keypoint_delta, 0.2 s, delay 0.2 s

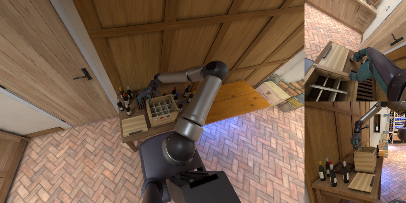R -60 722 472, 1 99 -14, -99 -1 -13, 48, tips 15 15 124, 23 78 126, 6 79 126, -10 40 66, -22 39 59. Base. Camera 990, 0 84 55, 100 0 0

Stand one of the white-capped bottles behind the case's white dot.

R387530537500488441490490469t500500500i500500500m500499500r500500500l501500500 B500500500
